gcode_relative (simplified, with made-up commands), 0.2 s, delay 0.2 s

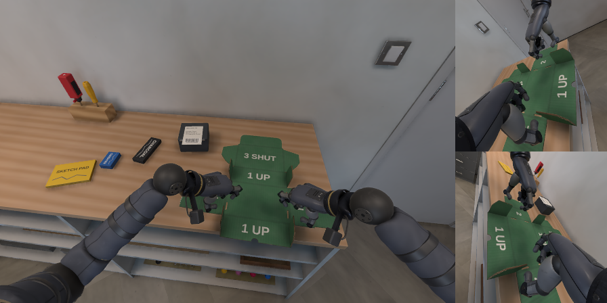R 456 -119 71, 7 9 -99, 59 80 11, 28, tips 16 17 107, 16 77 108, 6 43 74, -10 40 66, -21 39 60. L 453 86 70, 8 -9 -99, -62 78 -12, 28, tips 16 -17 107, 16 -77 108, 6 -44 74, -10 -40 66, -21 -39 60. Base. Camera 130 15 621, 70 13 -71, 18 -98 0

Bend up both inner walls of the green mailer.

T1 G91 G1 X15.7 Y-40.0 Z-9.3 A0.2 B0.0 C10.6 S28.4
T2 G91 G1 X13.4 Y40.6 Z-9.6 A0.0 B-0.3 C-10.7 S28.4
T2 M100 (thumb) 0.0 1.1 0.0
